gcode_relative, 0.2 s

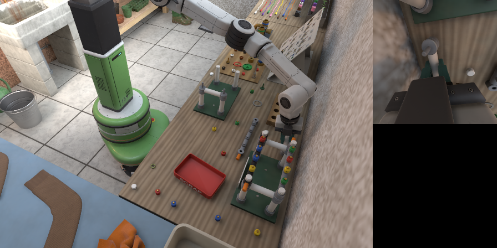R 996 -203 33, 21 1 -98, -98 -5 -21, 20. Base. Camera 895 -963 837, -29 61 -74, 90 43 1

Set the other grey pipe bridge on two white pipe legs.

G91 G1 X-14.5 Y7.4 Z28.1 A0.2 B0.0 C3.6 S13.7
